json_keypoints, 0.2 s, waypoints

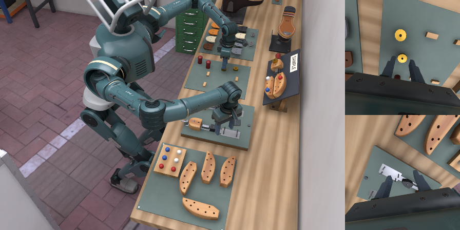R 533 -164 87, 0 1 -100, -68 -73 -1, 57. L 433 307 42, 1 0 -100, 5 -100 0, 37. Base. Camera 605 -991 1058, -23 63 -74, 94 33 -1
{"right": {"points": [532.8, -165.2, 207.2, 559.2, -136.2, 87.5, 506.9, -192.4, 87.0]}, "left": {"points": [432.4, 306.9, 161.9, 434.5, 278.5, 41.9, 431.6, 335.0, 41.8]}, "base": [0.0, 0.0, 0.000]}

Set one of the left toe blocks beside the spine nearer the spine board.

{"right": {"points": [554.6, -230.2, 204.2, 589.2, -212.5, 84.4, 521.4, -248.6, 84.1]}, "left": {"points": [432.5, 306.8, 161.8, 434.6, 278.5, 41.8, 431.7, 335.0, 41.8]}, "base": [-0.2, -0.2, 0.000]}
